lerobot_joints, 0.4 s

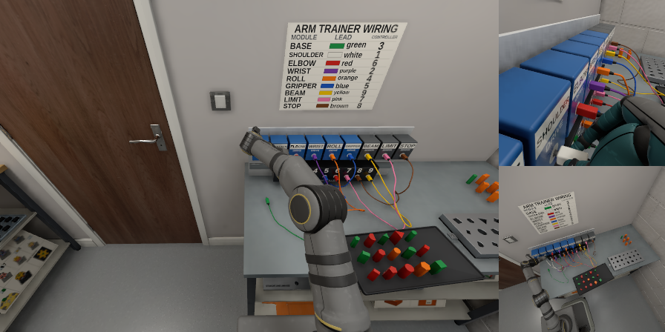R joints -2 48 26 59 109 -76 -35, 669 31 182, 59 -5 -80, -8 -100 0, 1, tips 11 30 103, 13 49 106, 6 38 53. Torso joints 534. Base. Camera 23 158 667, 77 -1 -63, -1 -100 0
{"j1.pos": -2.4, "j2.pos": 47.5, "j3.pos": 26.3, "j4.pos": 58.7, "j5.pos": 108.8, "j6.pos": -75.6, "j7.pos": -35.1, "grip.pos": 1, "thumb_x.pos": 11.3, "thumb_y.pos": 30.2, "thumb_z.pos": 103.5, "index_x.pos": 13.2, "index_y.pos": 49.2, "index_z.pos": 105.6, "middle_x.pos": 5.6, "middle_y.pos": 38.0, "middle_z.pos": 52.8, "t1.pos": 533.8, "forward.pos": 0.0, "left.pos": 0.0, "turn_left.pos": 0.0}

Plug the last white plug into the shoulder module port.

{"j1.pos": -3.2, "j2.pos": 50.2, "j3.pos": 26.3, "j4.pos": 54.2, "j5.pos": 108.7, "j6.pos": -75.8, "j7.pos": -36.8, "grip.pos": 0, "thumb_x.pos": 18.0, "thumb_y.pos": 51.4, "thumb_z.pos": 94.4, "index_x.pos": 17.9, "index_y.pos": 24.6, "index_z.pos": 93.6, "middle_x.pos": 5.5, "middle_y.pos": 38.0, "middle_z.pos": 52.7, "t1.pos": 533.7, "forward.pos": 0.1, "left.pos": 0.1, "turn_left.pos": 0.0}
